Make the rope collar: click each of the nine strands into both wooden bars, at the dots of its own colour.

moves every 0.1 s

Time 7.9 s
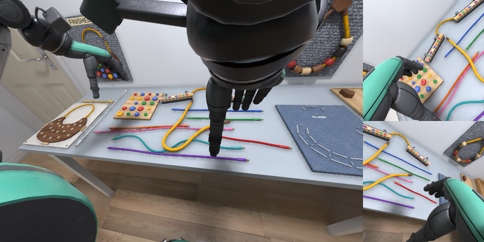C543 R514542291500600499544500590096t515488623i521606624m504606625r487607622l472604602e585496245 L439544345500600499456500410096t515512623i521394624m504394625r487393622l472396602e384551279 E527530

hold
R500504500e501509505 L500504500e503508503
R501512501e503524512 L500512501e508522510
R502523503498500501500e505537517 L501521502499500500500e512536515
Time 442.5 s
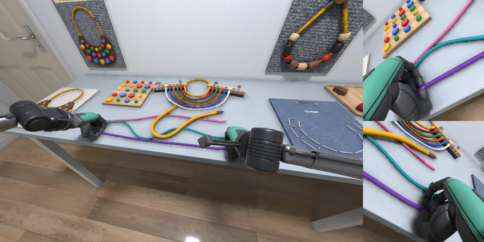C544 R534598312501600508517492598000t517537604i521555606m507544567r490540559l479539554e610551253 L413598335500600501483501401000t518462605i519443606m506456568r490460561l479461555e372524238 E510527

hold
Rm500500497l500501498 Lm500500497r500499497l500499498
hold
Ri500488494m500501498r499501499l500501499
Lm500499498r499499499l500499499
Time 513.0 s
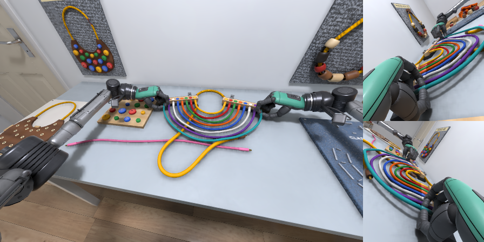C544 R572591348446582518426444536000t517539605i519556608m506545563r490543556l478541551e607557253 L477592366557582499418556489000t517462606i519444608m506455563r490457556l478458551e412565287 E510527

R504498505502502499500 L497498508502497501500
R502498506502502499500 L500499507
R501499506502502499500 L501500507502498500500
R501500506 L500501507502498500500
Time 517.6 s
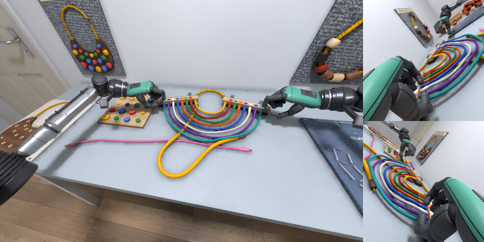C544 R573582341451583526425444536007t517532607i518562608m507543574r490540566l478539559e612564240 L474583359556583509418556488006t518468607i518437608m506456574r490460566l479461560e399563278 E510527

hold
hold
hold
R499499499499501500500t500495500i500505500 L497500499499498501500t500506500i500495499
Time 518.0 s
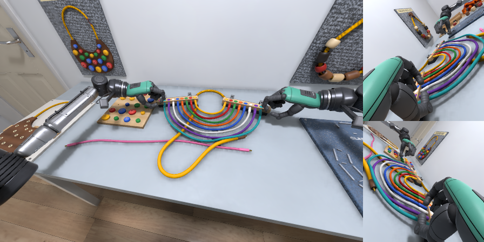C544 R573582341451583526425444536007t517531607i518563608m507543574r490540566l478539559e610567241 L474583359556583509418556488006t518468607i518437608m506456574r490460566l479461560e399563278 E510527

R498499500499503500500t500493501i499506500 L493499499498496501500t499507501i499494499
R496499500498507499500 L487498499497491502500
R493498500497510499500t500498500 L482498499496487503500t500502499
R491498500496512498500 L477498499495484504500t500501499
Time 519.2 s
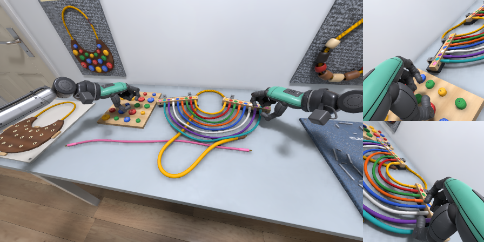C544 R563581342473590533452458576016t517525606i517568608m506543574r490540566l478539559e618560231 L445582359532593518441535427016t517475606i517431607m506456574r490460566l479461560e379547259 E510527

R489498501495515498500 L474498499493481504500
R490498501495515498500 L474498499493480505500
R490497501496515498500 L474498499493480505500
R490498501496515498500 L473498499493480505500
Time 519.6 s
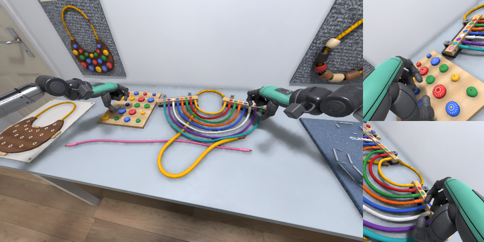C544 R559580342482593532467464587016t517525606i517568608m506543574r490540566l478539559e617559233 L434581359521596516461524411016t517475606i517431607m506456574r490460566l479461560e376542254 E510527

R490497502496515498500 L474499499493480504500
R490498502495515498500 L473499499493480504500
R490498502495515498500 L474499499493481504500
R490498501496515498500 L474498500493481505500
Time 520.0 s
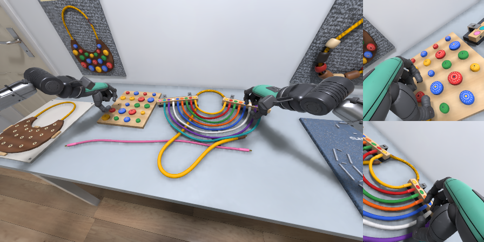C544 R556579343491595528485470594016t517525606i517568608m506543574r490540566l478539559e614562239 L423581358512599511486513402016t517475606i517431607m506456574r490460566l479461560e375539252 E510527

R490498501496515497500e488502520 L473499500493481505500
R489501501495515497500 L473501500494481504500
R489503502496514498500 L473504499494481504500
R490508501496513498500 L474508499494483504500
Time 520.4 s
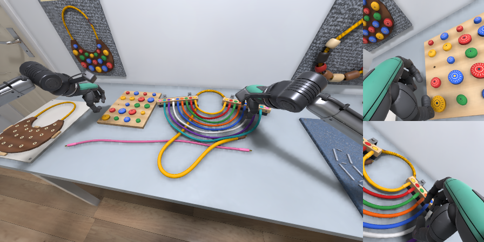C544 R552580344499597524504476597016t517525606i517568608m506543574r490540566l478539559e608563247 L411582358504600505512504401016t517475606i517431607m506456574r490460566l479461560e376540254 E510527

R491510501497511498500 L477509499495485504500
R493508501498508499500 L483508500496489503500
R495505500498505499500 L489506500497493502500
R498502500 L495503500
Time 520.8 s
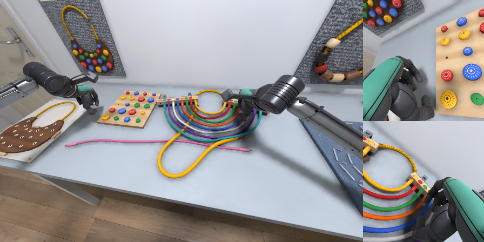C544 R550583344503598521514479597016t517525606i517568608m506543574r490540566l478539559e604565251 L405585358500600500525500403016t517475606i517431607m506456574r490460566l479461560e376541255 E510527

L499501499
R501500500
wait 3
B499500500
B492500500
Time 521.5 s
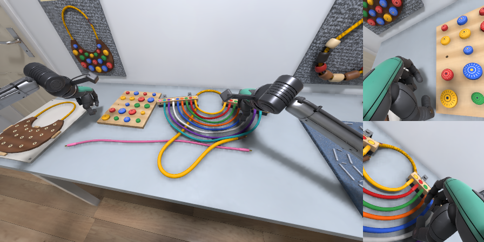C544 R550584344503598520514479597016t517525606i517568608m506543574r490540566l478539559e603565252 L405585357500600500525500403016t517475606i517431607m506456574r490460566l479461560e376541255 E510527

B478500500
B462500500
B448500500
B440499500
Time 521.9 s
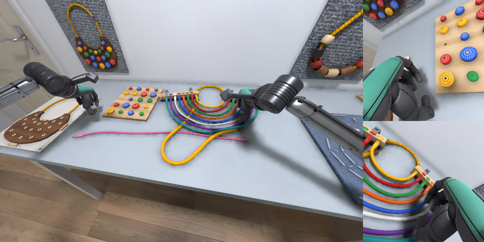C544 R550584344503598520514480597016t517525606i517568608m506543574r490540566l478539559e603565251 L405585357500600499525499403016t517475606i517431607m506456574r490460566l479461560e376541255 E510527

B437499500
B440499500
B447500500
B458500500
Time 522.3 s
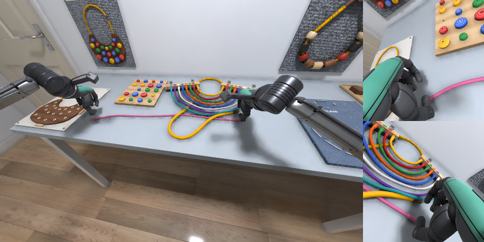C544 R550583344503598521514479597016t517525606i517568608m506543574r490540566l478539559e603566252 L405585358500600500525500403016t517475606i517431607m506456574r490460566l479461560e376541256 E510527

B473500500
hold
hold
hold
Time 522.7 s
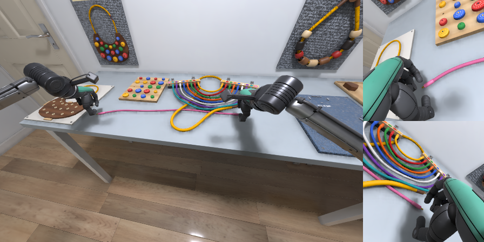C544 R550584344503598521514479597016t517525606i517568608m506543574r490540566l478539559e603565252 L405585358500600500525500403016t517475606i517431607m506456574r490460566l479461560e376541256 E510527

hold
hold
hold
hold
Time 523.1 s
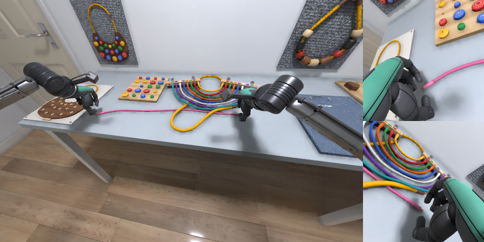C544 R550583344503598521514479597016t517525606i517568608m506543574r490540566l478539559e603565252 L405585358500600500525500403016t517475606i517431607m506456574r490460566l479461560e376541256 E510527

hold
hold
hold
R500500500t500501500i500499500 L500500500
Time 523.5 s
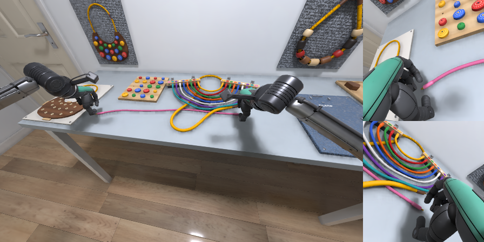C544 R550584344503598520514479597016t517525606i517568608m506543574r490540566l478539559e603565252 L405585357500600500525500403016t517475606i517431607m506456574r490460566l479461560e376541255 E510527

R501504505t500504500i500497500 L499504503t501495500i501505500
R502509511499501500500t500504499i501496499m500500499r500500499 L498508507
R502514518498501500500t500501500i500498500m499500500r499500500 L497513512t500496500
R502516522497501501500t500500499i500498499 L496517514500501500500t500498499i500502499l500500499
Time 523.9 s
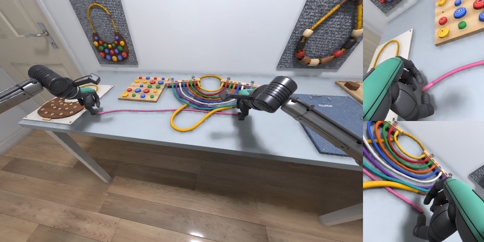C544 R550587348503598519515481597011t517529606i518565607m506543574r490540566l478539559e601566254 L404588360500600500525500403010t518471606i518436607m506456574r490460566l479461560e377543257 E510527

R503518521t500505498i501494498m500500498r500500498l501500499 L497518513t500502500i500501500l501500500
R502517516499501500500t500502500i500498500m501500500r501500500l501500500 L497517510t500501499i500502499
R501516508t500504499i500496499m500500499r500500499 L498515505t500495498i501507498m500500498r500500498l500500498
R500514502t500499501i500502501m500500502r500500501 L499514501501500500500t500499500i500501500m500500501r500501500l499500500
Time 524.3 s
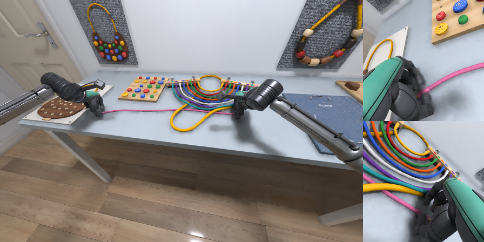C544 R551594354503599516516483597007t517531605i518562607m506543573r490540565l479539559e598568256 L403595364500600499524499403008t518470605i518439606m506456573r490460566l479461559e379547260 E510527

R500512499t500499501 L500511500t500494499i500504499m500500499r500500499l500500499
R500509499 L500508500t500502502i499496502m500500501r500500501l500500501
L500505500
Li499495502
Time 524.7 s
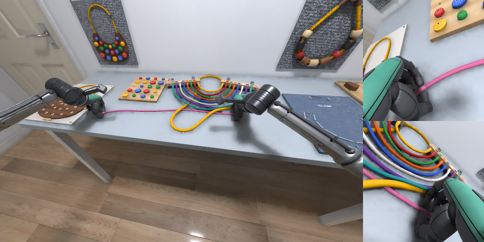C544 R551596355503598517516483597006t517532605i518564607m506543575r490540566l479539559e597569256 L403598365500600501524501403004t518467605i518440606m507456573r490460566l478461559e379548260 E510527

Rt500497502 Lt500504501i499495502
Rt500500502i500498501 Lt500500501i500500502
Rt500503501i500496500 Lt500498502i500503502
R500507500500500500500i500495500
Rt500503501i500495500 Lt500496501i500504501
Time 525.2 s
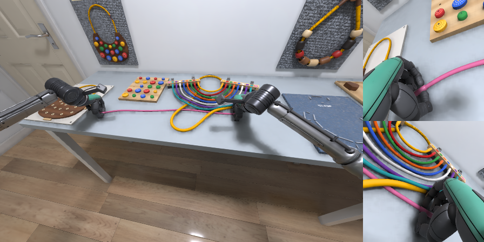C544 R551596355503599517516483597003t517534605i518560608m506543575r490540566l479539559e597569256 L403598365500600501524501403003t518466606i518440607m507456574r490460566l478461559e379547261 E510527

Ri500495500 Li501504500
Ri500495500 Li501505500
Rt501502501i501495500 Lt500501499i500501499
Rt501500500i501497498m500500499 Lt501495497i501505497m500500498r500500498l501500498
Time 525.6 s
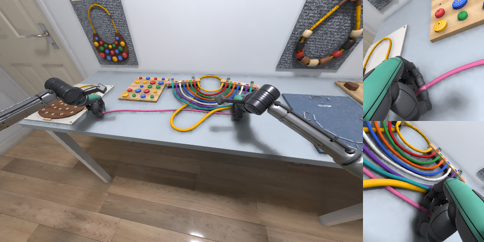C544 R551596355503599517516483597000t517535605i518556609m506543575r490540566l479539559e597569256 L403598365500600501524501403000t518464606i519443607m507456574r490460566l478461559e379547260 E510527

R501506501t501506497i501493495m500500497r500500497l500500498 Lt501490494i502510494m500500497r500500497
R501506501t502511495i502489492 Lt502488494i502511495m500500497l501500497
Rt502512495m500500497r500500497l500500497 Li501511495m500500497r500500497
Rt502513494i502487492m500500497r500500497 Li501511495m500500497r500500497l501500498
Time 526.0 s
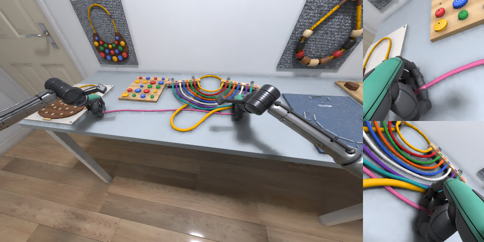C544 R551597355503599517516483597000t517536605i521555607m506543571r490540563l479539557e598569256 L403598365500600501524501403000t518463605i519444606m507456570r490460563l479461556e379547260 E510527

Rm500500497r500500497l501501498 Lt501489494i502512494m500500497l501500498
Rm500500497r500500497l501501498 Lm500500497r500500497l500500498
Rm500500497r500500497l500501498
Lm500500497r500499497l500500498
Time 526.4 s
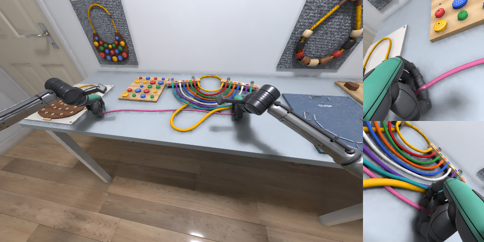C544 R551597355503599517516483597000t517536605i520555607m506543567r490540559l479541554e597569256 L403598365500600501524501403000t518463605i519444606m507456566r490460559l479461554e379547260 E510527

Rm500500497r500501497l500500498
hold
Rm500500497l500501498 Lt501488494m500499498r499499499l500499499
hold
Rm500501498r499501499
Lr500499499l500499499
hold
R501504501t503519489i503482487m500501500r500501500 L501503500t502482489i503518489r500498499
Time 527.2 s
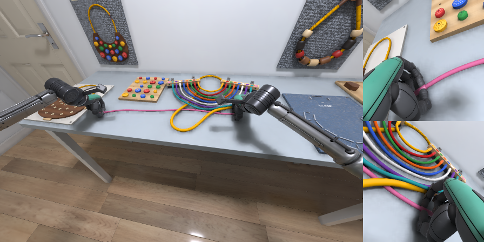C544 R551597355503599517516483597000t517536605i520555607m506544563r490542556l478542551e597569256 L403598365500600501524501403000t518463605i519444606m507455563r490458556l478459551e379547260 E510527

R501501501t504523486i504478484 L501501500t503478486i504521486l500499500
R500497498i504478483 L501497498499501500500i504522485
R499493493t504523485r500501499 L500493495500502500500t503478485
R498492485499501500500t504524484i505477482 L499492490500503500500t504477484i505523483
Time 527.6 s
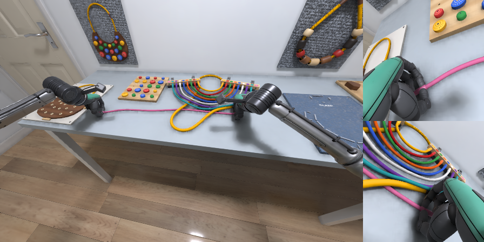C544 R551595353503599517516483597000t517537605i519555608m506545563r490542556l478542551e598569255 L403597363500600500523500403000t518462605i519444608m507455563r490457556l478458551e379546258 E510527

R497494477e510497491 L498494485501504500500
R496498472499501501500 L497497482501506500500
R496500470499501501500 L497499480501506500500
R495500469498501500500t504524483i505476481 L497500480500506500500
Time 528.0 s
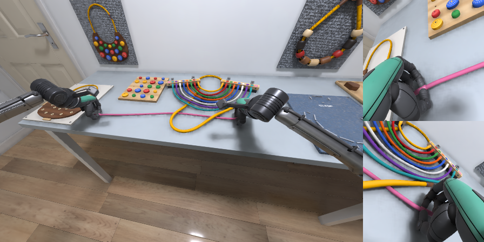C544 R549594343502599516518484597000t517537606i519555608m506545563r490543556l478542551e602569251 L402595357500600502516502401000t518462605i519444608m507455563r490457556l478458551e375541252 E510527

R495500469498501500500 L497500480500506500500
R495500470498501500500 L496500481501506500500
R496501470498501500500 L496500481501506500500
R496501470498501500500 L497500480501506500500
